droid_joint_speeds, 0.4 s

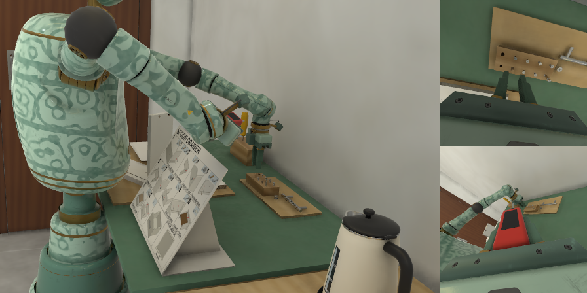R joints -10 113 -17 119 18 51 -114, 404 -274 354, 40 89 -21, 72 -45 -53, 42. L joints 79 18 -95 48 111 -87 -110, 592 192 93, -1 1 -100, 23 -97 -1, 22. Torso joints 394. Base. Camera 216 -1455 644, 14 95 -28, 99 -12 7

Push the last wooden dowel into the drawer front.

[0.00, 0.00, 0.00, 0.00, 0.00, 0.00, 0.00, 0.71, -0.14, -0.09, 0.04, -0.23, -0.10, 0.16, -0.19, 0.80, 0.000, 0.000, 0.000, 0.000]
